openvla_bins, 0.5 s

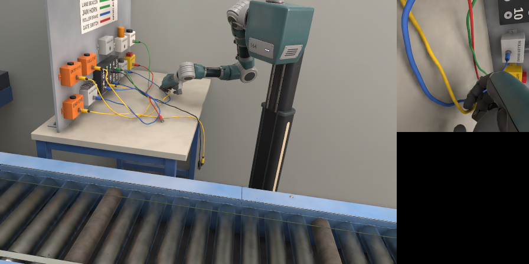R -140 -206 1835, 8 42 90, -97 -16 17, 13, tips 18 27 106, 17 67 108, 7 43 74, -10 40 66, -21 39 59. Base. Camera 1486, 9 -90 -43

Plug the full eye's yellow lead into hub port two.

130 94 145 142 130 127 34 128 128 128 128 128 128 128 128 128 128 128 128 128 128 128 128 128 128
